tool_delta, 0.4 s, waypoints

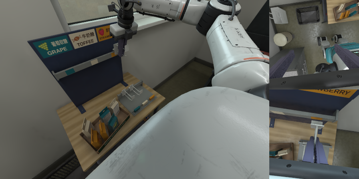R -78 286 554, -21 95 23, 74 0 68, 4. L -324 -6 -130, 0 100 0, 72 0 69, 128. Base. Head -44 47. Camera 619, 0 73 69, 100 0 0

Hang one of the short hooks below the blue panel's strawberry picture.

R504500500500501500496 L500500500 B500500500
